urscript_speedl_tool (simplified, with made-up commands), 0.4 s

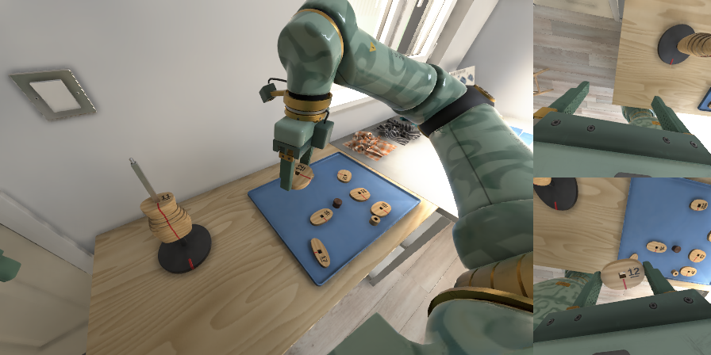R 60 232 274, 0 100 0, 56 0 83, 71. L -364 221 56, 0 100 0, 88 0 47, 110. Base. Head -28 42. Camera 519, 0 67 74, 100 0 0

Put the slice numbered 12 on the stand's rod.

right: speedl(in_tool([0.151, -0.219, -0.081, 0.00, 0.00, 0.49]), a=5)
right: rq_move(94)
left: speedl(in_tool([0.000, 0.000, 0.000, 0.00, 0.00, 0.00]), a=5)
left: rq_move(0)
set_base([0.000, 0.000, 0.000])
set_head([0.00, 0.00])
